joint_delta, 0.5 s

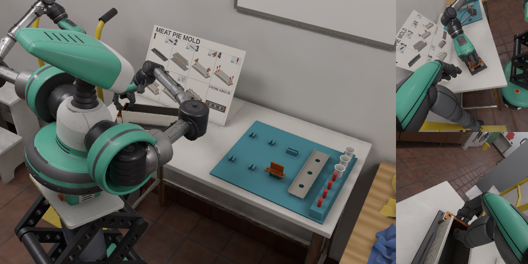R joints 94 -9 -89 73 118 -64 -56, 323 258 58, -5 7 -100, -65 76 9, 11, tips 15 33 124, 24 59 125, 6 59 124, -10 43 56, -22 41 51. L joints 107 117 -71 105 134 -105 -44, 245 461 229, -19 -15 -97, -62 78 0, 96, tips 15 12 123, 21 -106 124, 4 -106 125, -13 -107 122, -28 -104 102. Torso joints 216. Base. Camera -377 -1020 1105, 50 59 -63, 77 -63 2

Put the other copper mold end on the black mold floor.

R514503516507504487513506t500498500i500504500m501505501r500498509l501498508 L500500500500500500500500 B500500500
